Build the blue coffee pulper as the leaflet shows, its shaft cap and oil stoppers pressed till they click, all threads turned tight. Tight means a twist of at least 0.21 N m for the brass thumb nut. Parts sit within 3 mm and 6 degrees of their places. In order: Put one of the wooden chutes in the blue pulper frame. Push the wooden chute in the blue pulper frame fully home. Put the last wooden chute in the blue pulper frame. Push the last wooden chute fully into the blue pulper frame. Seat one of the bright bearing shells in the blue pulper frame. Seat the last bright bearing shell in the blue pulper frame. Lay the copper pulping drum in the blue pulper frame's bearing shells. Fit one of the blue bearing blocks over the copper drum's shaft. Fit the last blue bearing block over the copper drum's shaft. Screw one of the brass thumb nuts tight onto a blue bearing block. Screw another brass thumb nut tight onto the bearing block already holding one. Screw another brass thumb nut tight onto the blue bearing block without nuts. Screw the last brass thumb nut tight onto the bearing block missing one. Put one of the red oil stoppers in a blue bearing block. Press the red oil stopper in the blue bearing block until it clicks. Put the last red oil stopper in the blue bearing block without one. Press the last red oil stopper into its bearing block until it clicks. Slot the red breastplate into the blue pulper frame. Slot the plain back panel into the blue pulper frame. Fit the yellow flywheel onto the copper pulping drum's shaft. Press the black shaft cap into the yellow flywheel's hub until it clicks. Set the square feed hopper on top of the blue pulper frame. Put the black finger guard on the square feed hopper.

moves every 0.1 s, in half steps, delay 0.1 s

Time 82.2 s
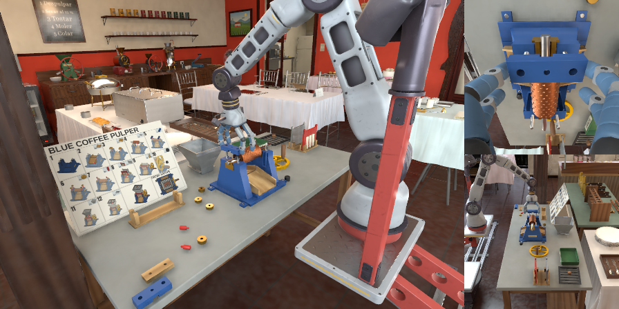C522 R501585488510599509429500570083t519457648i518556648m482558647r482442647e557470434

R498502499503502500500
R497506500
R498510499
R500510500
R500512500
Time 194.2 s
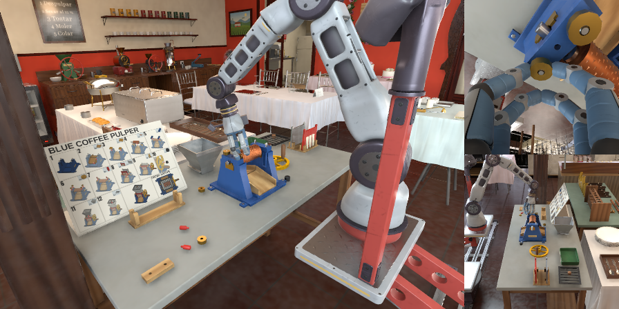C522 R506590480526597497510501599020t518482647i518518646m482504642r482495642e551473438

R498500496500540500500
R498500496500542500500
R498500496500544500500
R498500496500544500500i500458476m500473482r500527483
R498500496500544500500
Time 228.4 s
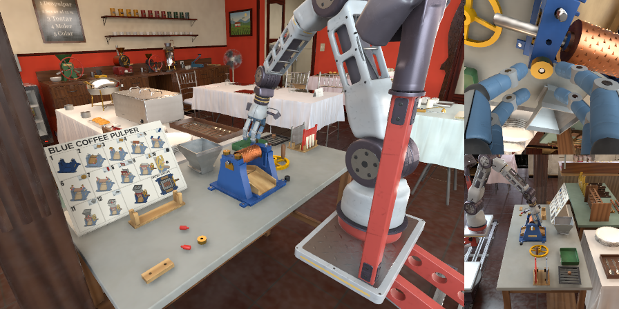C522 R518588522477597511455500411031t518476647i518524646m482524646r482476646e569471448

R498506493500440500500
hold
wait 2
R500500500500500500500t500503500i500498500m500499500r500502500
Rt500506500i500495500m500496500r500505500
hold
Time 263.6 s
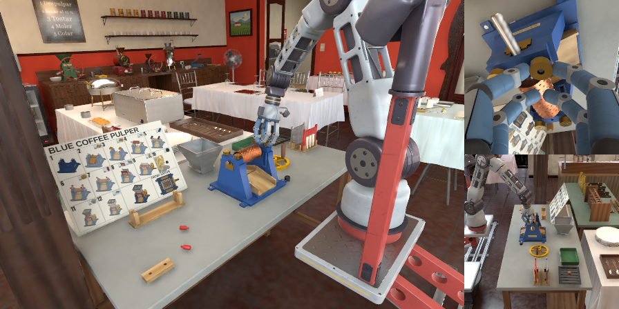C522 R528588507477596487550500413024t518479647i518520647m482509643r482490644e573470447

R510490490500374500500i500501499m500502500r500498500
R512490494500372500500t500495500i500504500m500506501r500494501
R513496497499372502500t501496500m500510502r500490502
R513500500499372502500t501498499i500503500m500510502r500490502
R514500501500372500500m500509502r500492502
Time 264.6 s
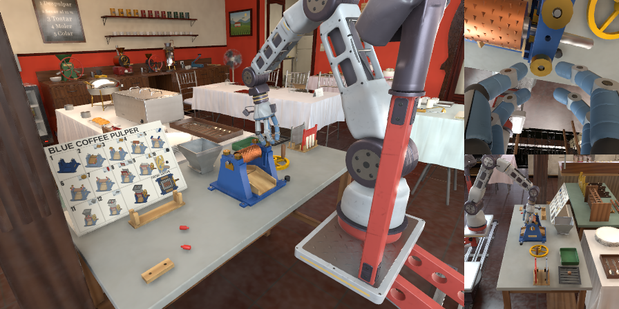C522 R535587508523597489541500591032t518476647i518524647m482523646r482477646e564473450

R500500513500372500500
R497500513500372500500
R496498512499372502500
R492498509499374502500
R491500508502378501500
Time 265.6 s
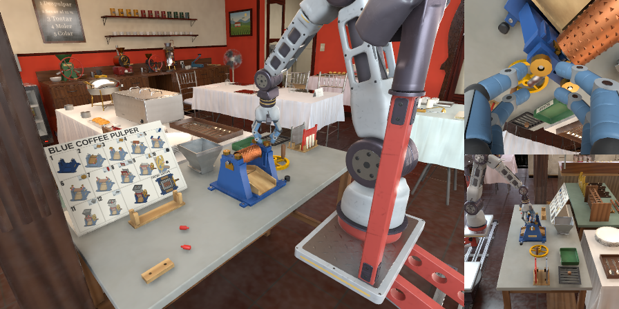C522 R531587513501597525400500502032t518476647i518524647m482524647r482476646e572467437

R491500498499416502500
R493500497500416500500
R492504494500414500500
R493506492500414500500
R495508493499412502500
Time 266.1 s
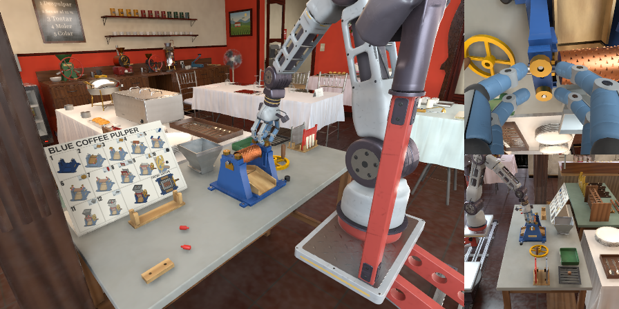C522 R528587512482597518429500429032t518476647i518524647m482524647r482476646e575466437

R496508492500408500500
R496508492500408500500
R498506493500434500500
hold
R500500497499492502500
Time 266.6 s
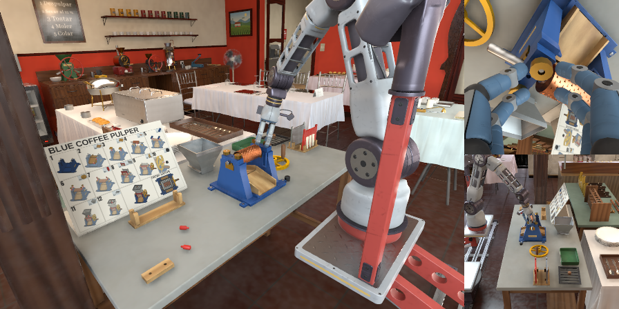C522 R527589510475597502489500401032t518476647i518524647m482524647r482476646e575468442

hold
R500500500500500500500
Rt500503500i500497500m500497500r500503500
Rt500506500i500495500m500495500r500505500
Rm500495500
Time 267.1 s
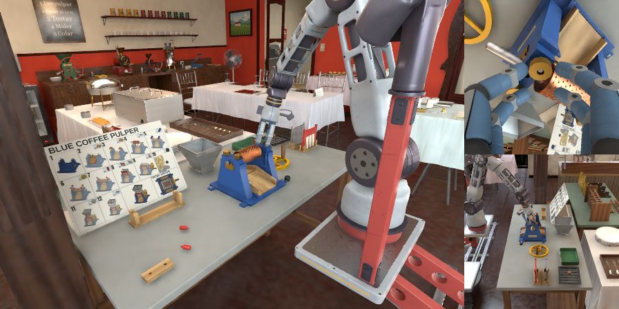C522 R527589510474597502490499401030t518478647i518523647m482523647r482477646e575468443

Rt500502500i500495500m500495500r500505500
R502500501500514500500t500505498i500494498m500494498r500506498
R503500505500550500500t500512495i500484494m500485494r500515494
R504498508500580500500t500518492i500477490m500479490r500521490
R504498508500592500500t500513495i500484494m500488495r500512495
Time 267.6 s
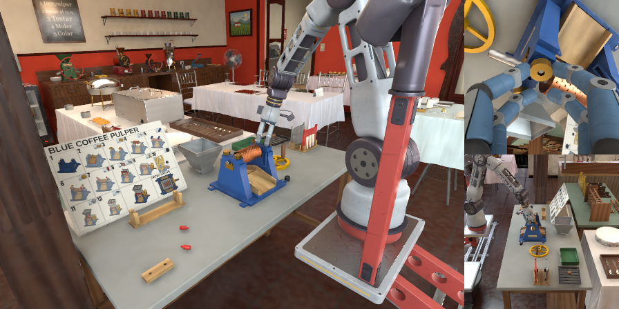C522 R528589511475597507469499405021t518481646i518519646m482511643r482489643e575468442

R505498507501588498500t500511496i500486494m500498499r500502499
R508498506501584498500i500485494m500498500r500502500
R506498505500584500500t500512496i500483494m500496499r500503499
R507498503500584500500t500515495i500480493m500493498r500507498
R507498503500584500500
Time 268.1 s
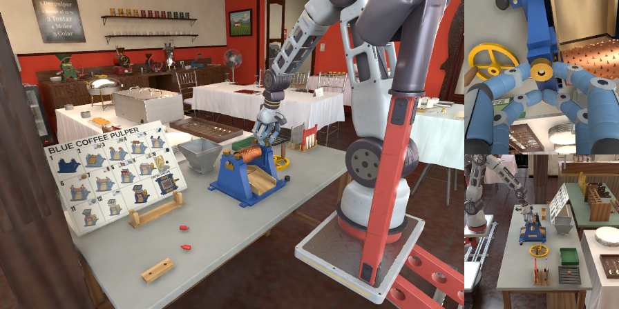C522 R529589513486597521416500445021t518482646i518519646m482507642r482493642e574466437

R509498502500584500500t501513496i500483494m500496499r500504499
R510498500500588500500t501510496i500486495m500499500r500501500
R510498500498592499500t500507497i500491497m500504501r500496501
R510500498498600499500t500504498i500493498m500506502r500494502
R511500496500610500500t500504499i500495498m500507502r500493502
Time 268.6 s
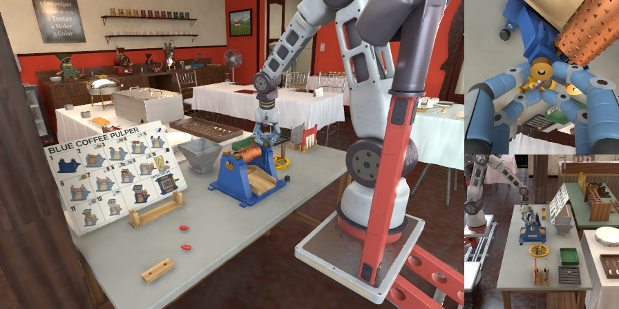C522 R532589513506597524403500524021t518482647i518519647m482508643r482492643e571467438

R511498493501618498500t500503499
R510500490500624497500t500506498i500491497m500501500r500499500
R507500488498626499500t500508498i500489497m500496499r500504499
R506500487500628500500t500509497i500487496m500494498r500506498
R503500487501628498500t500509497i500486495m500493498r500507498
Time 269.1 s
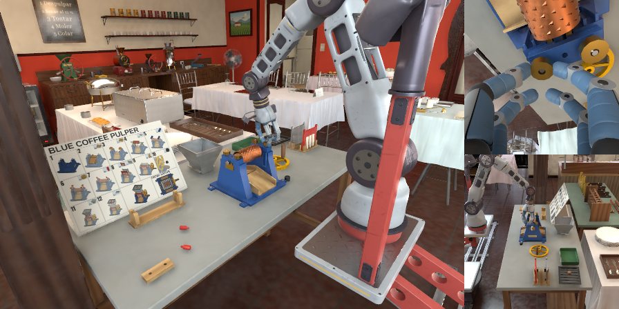C522 R535589511524597509461501592022t518482647i518520646m482512644r482488644e565471444

R500500487501630498500t500508497i500488496m500498499r500502499
R497500487500628500500t500506498i500491497m500502501r500497501
R494500488500628500500t500504498i500494498m500505502r500495502
R490500490500628500500i500495498m500506502r500494502
R489500491500630500500t500504499i500496499m500506502r500495502
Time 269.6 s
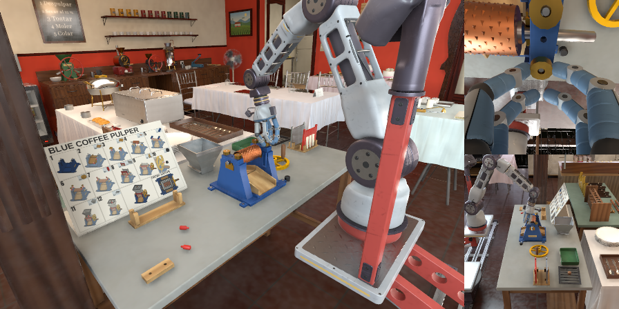C522 R534589506518597481573500568022t518481647i518519646m482510644r482489644e563474452

R488500496500630500500t500505498i500494498m500502500r500499500
R487500500500628500500t500508497i500489496m500496498r500504498
R487500503500628500500t500511496i500487496m500492497r500507497
R489500504500628500500t500512496i500486495m500491497r500508497
R489500507500630500500t500513495i500485494m500493497r500507497
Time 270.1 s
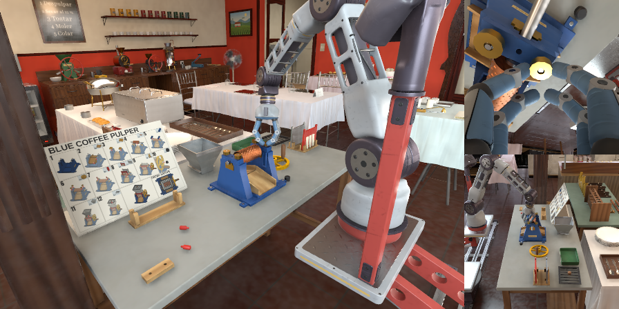C522 R530589506491596475594500465021t518481647i518518646m482509643r482491643e569473453

R491500511501630498500t500512496i500486495m500496499r500504499
R495500509501604498500t501511497i500488496m500499500r500501500
R499500504502556501500t501510497i499490497m500501501r500499501
Rt501509497i499491497m500502501r500498501
Rt500507497i499493498m500504501r500496501
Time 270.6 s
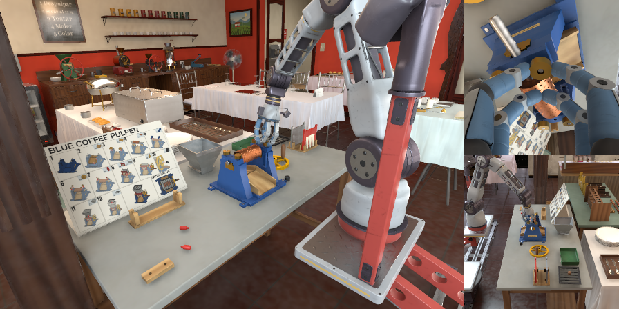C522 R528589508476596489540499408021t518481647i518518646m482507643r482492643e573470447

Rt500506498i499495499m500506502r500495502
Rt500504499i500497499m500504501
Rt500502500i500499500m500499500r500501500
R501500498501492498500t501500500i500500499m500496499r500503499
R504496495501450498500t501500500i500501500m500497499
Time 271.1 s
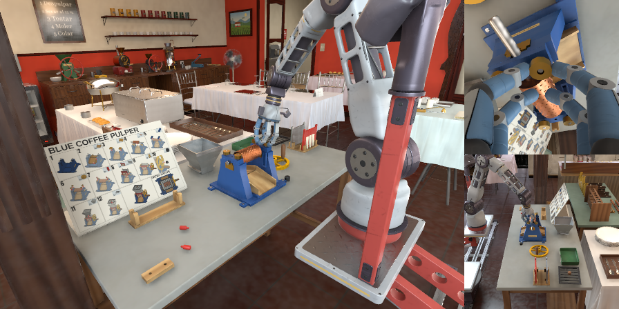C522 R528589508476596489540500408023t518480648i518519646m482511644r482489645e573470447

R506492492500404500500t500500499m500499499r500501499
R509490492499376502500t500500499i500501500m500501499r500499499
R511490493500372500500t499497500i500503500m500503500r500497500
R514492496500372500500t500495500i500506500m500510502r500490502
R514496498500372500500t500496499i500505500m500512502r500489502
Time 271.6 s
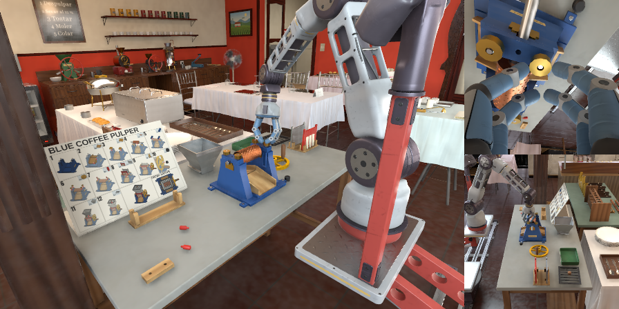C522 R530586506493597475596500471027t518477647i518521646m482510643r482489643e570472451

R514500501499372502500t500499499i500502500m500511502r500490502
R513500503499372502500m500507502r500493502
R512500507500372500500m500504501
R508500509500372500500t500501500
R506500512500372500500
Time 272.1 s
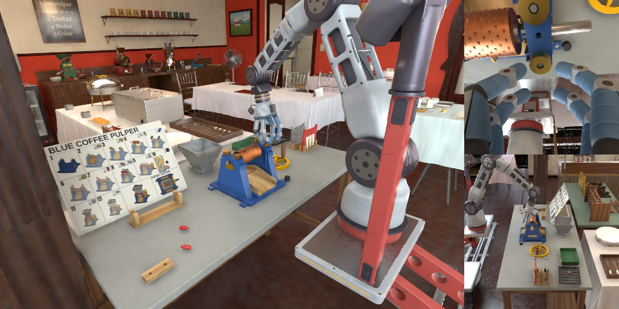C522 R534586507519597482568500573033t518475646i518524646m482523646r482477646e565474452

R504500514500372500500r500499500
R503500513500372500500
R500500513500372500500
R496500512499372502500
R493500512499374502500
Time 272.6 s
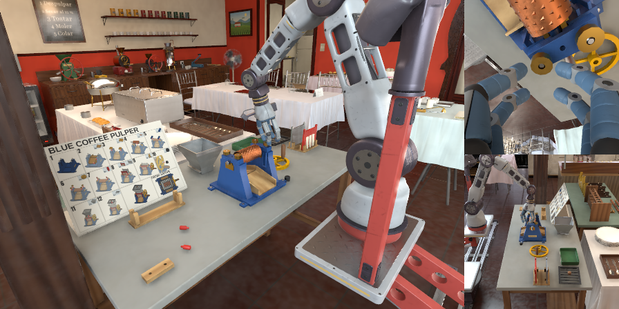C522 R535586511525597509465501594032t518476646i518524646m482523646r482476647e565471445

R491500508500378503500
R489500507502382501500
R491498505502390501500
R490500502500398500500
R490500500500404500500
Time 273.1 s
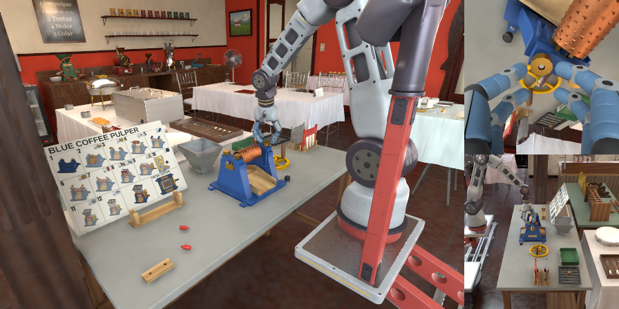C522 R532586513507597525404500528032t518476646i518524646m482523646r482476647e571467437

R490500500500410500500
R491500498500414500500
R493500497500416500500
R493504497500416500500
R494504495499416502500
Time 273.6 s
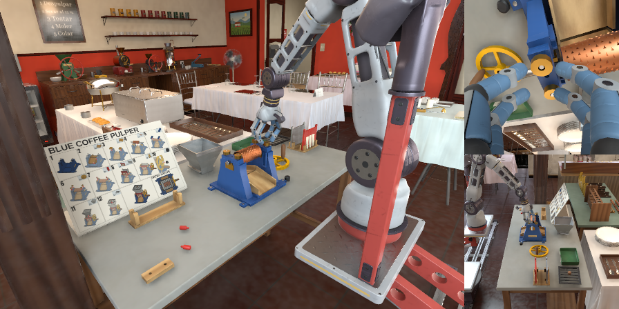C522 R529586512486597522416500446032t518476646i518524646m482523646r482476647e574466436

R492508494499414502500
R495508491500410500500
R496508492500406500500
R499506492500418500500
R498504496499452502500
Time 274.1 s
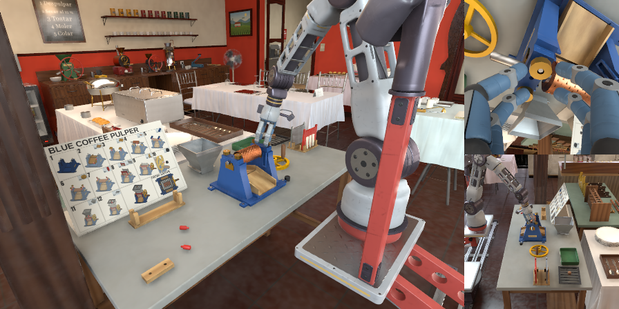C522 R528588510475597506476499403032t518476646i518524646m482523646r482476647e575467440

hold
R500502500500498500500
hold
Rr500501500
Rt500504500i500496500m500496500r500504500
R500500500500498500500r500505500
Rt500504500i500496500r500505500
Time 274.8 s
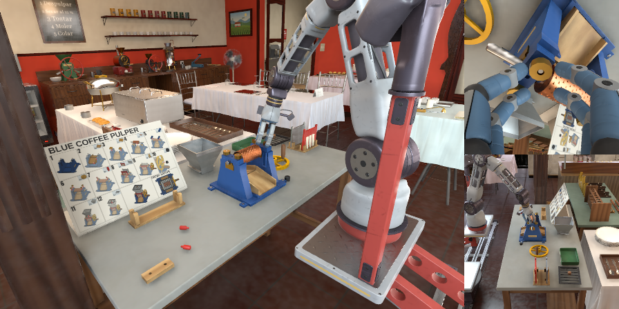C522 R527589510474597502489499401029t518478646i518523646m482522646r482478647e575468443

R500500500500504500500t500504500i500496500m500496500r500504500
R502500504500532500500t500503499i500495499m500496499r500505499
R502500507500568500500t500514494i500479492m500480492r500520491
R504500508500588500500t500524488i500466482m500468483r500532482
R504498508501590498500
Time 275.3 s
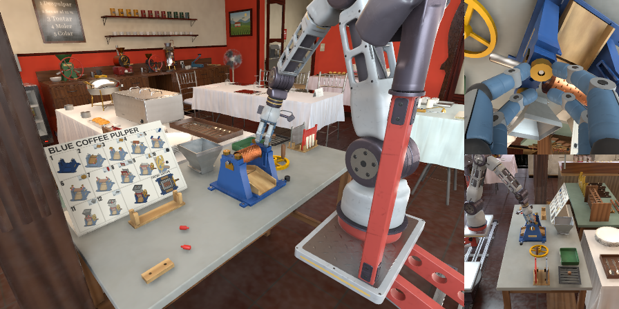C522 R528589511476597509461499408021t518482646i518518646m482510643r482492643e575467441

R507498508501586498500t500523490i500468484m500482491r500518491
R507498508500584500500t500520492i500471486m500485493r500515493
R506498505500584500500t500519492i500473487m500487494r500513494
R507498503500584500500t500517493i500474488m500488494r500512494
R507498503501584498500t500514494i500478491m500492496r500508496
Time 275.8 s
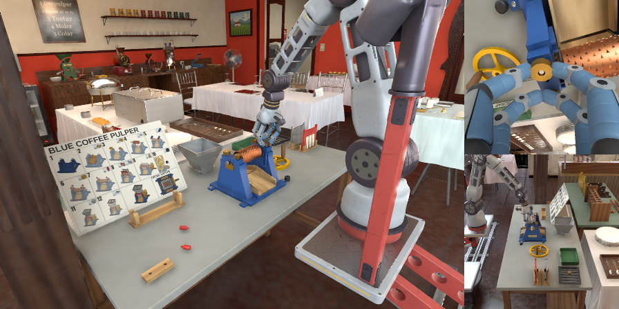C522 R530589513489597523409500458020t518482646i518518646m482506642r482495641e574466437

R509498502500586500500t500513495i500480492m500493497r500506497
R510498500500590500500t500512496i500481493m500495498r500505498
R511500499500594500500i500482493
R511500499498604499500t500511496i500483494m500496499r500504499
R511500496498614499500t500510496i500484494m500497499r500503499
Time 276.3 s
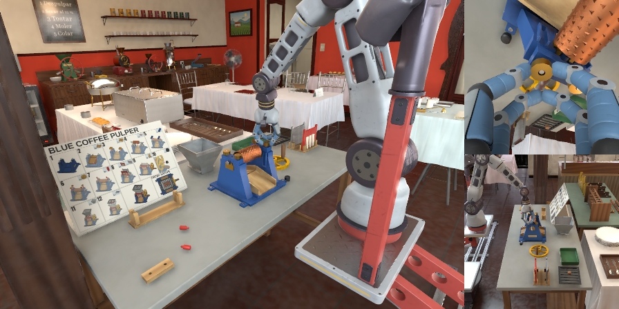C522 R533589513508597524405500533020t518482646i518519646m482506642r482494642e570467438

R511500493500622497500t500508497i500486495m500499500r500501500
R510500490500626497500i500488496m500500501r500500501
R509500489500628500500t500507498m500501501r500499501
R506500487500630500500i500489497m500501500
R504500485498630499500t500506498i500490497m500501500r500498500
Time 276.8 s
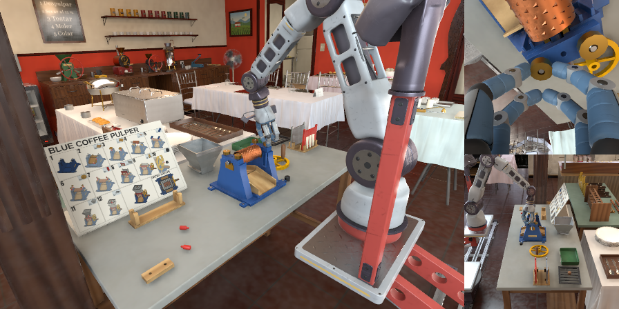C522 R535589510525597505482500598021t518481647i518519646m482508644r482493643e564471445

R500500484498630499500t500506498i500492498m500503501r500497501
R496500486498630499500t500505498i500494498m500504501r500496501
R494502488498630499500
R492502491500630500500t500506498i500493498m500501500r500499500
R489500491500630500500t500509497i500490497m500497499r500503499
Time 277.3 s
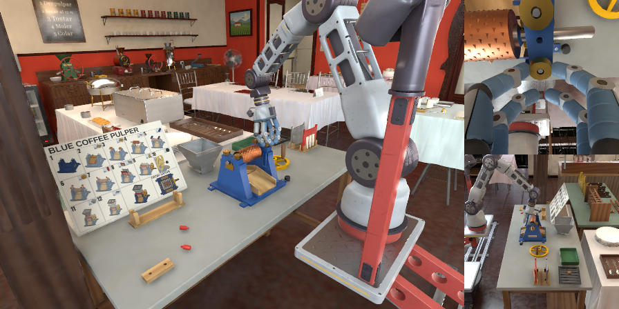C522 R534589506516596479580500560022t519480647i518518646m482512644r482489644e564474453

R488500496500630500500t500513495i500486495m500491496r500508496
R486500499499630502500t500514495i500485494m500491496r500509496
R487500503499630502500t500513496i500486495
R488500506500630500500t500512496i500487495m500497499r500503499
R489500507500630500500t500511496m500498499
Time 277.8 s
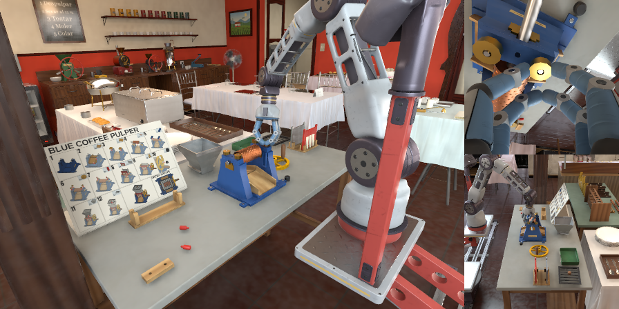C522 R530589506489596476589500455021t518481647i518517646m482507642r482494642e569473453

R492500509500622500500t500510496i500489496m500499500r500501500
R497500507500580500500m500500501r500500501
R499500502500534500500t500509497i500490497m500501501
R500500500i500491497r500499500
Rt501508497m500501500
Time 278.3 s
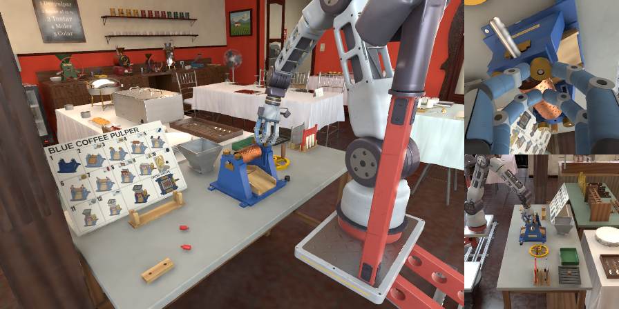C522 R528589508477597489540499408021t518481647i518518646m482508643r482493643e573470447

Ri500492497m500501500r500498500
Rt500504499i500496499r500499500
Rt499500500i500499500m500499500r500501500
R503498497500474500500t499499500i500501500m500500501r500501500
R505494494500426500500t500499500m500501500r500500501
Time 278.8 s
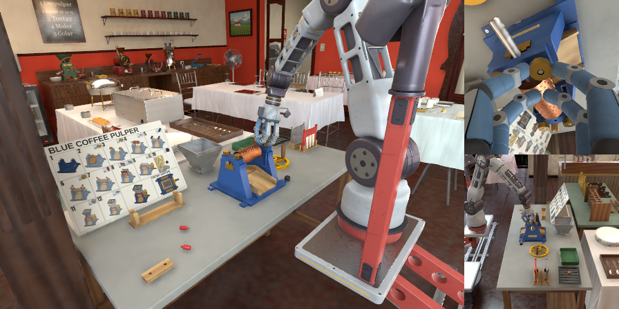C522 R528589508477597489541499409023t518480647i518519646m482509643r482492643e573470447

R508490491499388502500i500501500r500498501
R510488490499374502500t500499500i500501500m500502500
R511492493499372502500t500495499i500505499m500506500r500494500
R514496496500372500500i500504500m500511502r500488502
R513500500500372500500t500498500m500511502r500488502
